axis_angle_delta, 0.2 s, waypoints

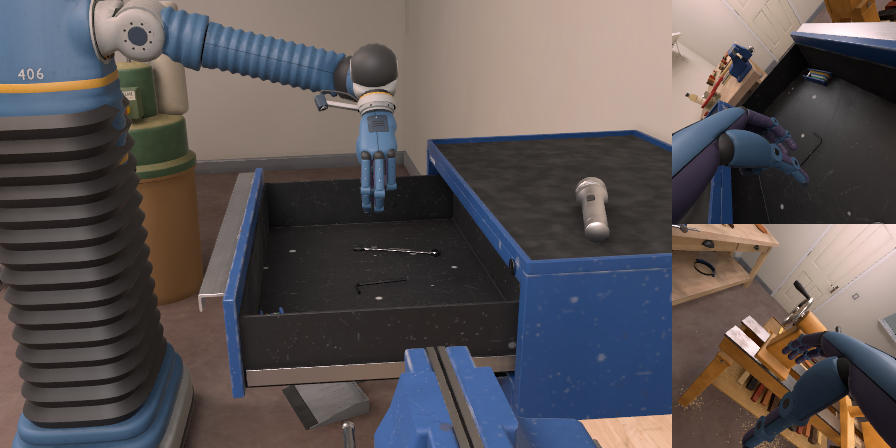R 877 41 351, 0 0 -100, 100 0 0, 116, tips 15 -27 139, 23 111 142, 6 111 142, -11 111 137. L 595 739 135, -5 1 -100, -100 2 5, 33, tips 15 -13 144, 24 -61 142, 6 -61 142, -9 -32 71. Camera 1690 636 492, -94 3 -34, 5 100 -4

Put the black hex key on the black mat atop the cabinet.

right position: 0.0 0.1 -0.1; rotation: 0.92 -0.35 0.19 0.1
left position: 3.2 -0.2 -6.4; rotation: -0.10 -0.93 0.37 3.2; gripper: 2.2; thumb: 0.0 -0.5 0.1; index: -0.1 0.2 0.0; middle: 0.0 0.2 0.0; ring: 0.0 0.0 -0.1
